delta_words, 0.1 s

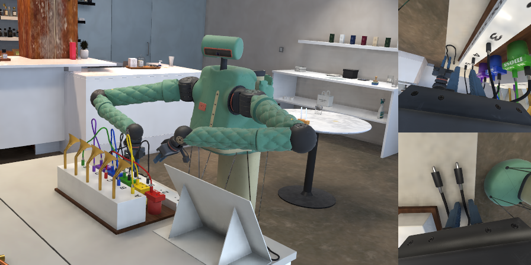R -288 768 2136, 3 100 -2, 58 0 81, 19. L -149 625 1907, -55 71 45, -63 0 -78, 23. Base. Camera 780, 2 25 97, 100 -6 0

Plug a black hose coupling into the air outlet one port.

R right 1 up 1 tipaway 0 close 19 L right 0 tipaway 0
